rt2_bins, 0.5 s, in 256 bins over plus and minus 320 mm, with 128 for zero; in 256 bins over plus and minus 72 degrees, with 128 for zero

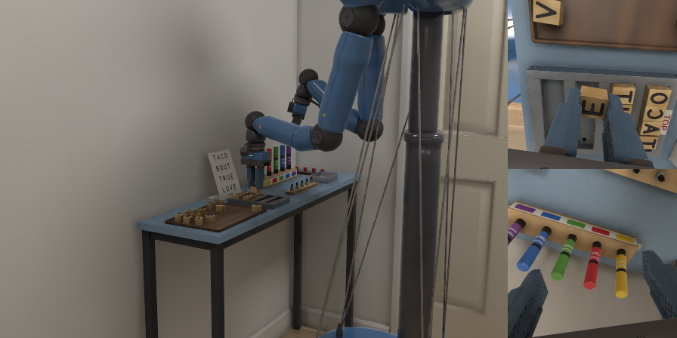R 372 -357 224, 29 -14 -95, -13 97 -19, 94. L 441 -16 76, 1 0 -100, 92 -40 0, 25. Base. Camera -67 2035 531, 24 -95 -18, -97 -24 0

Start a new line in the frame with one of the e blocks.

0 128 128 128 128 128 128 0 125 126 124 128 128 137 255 128 128 128
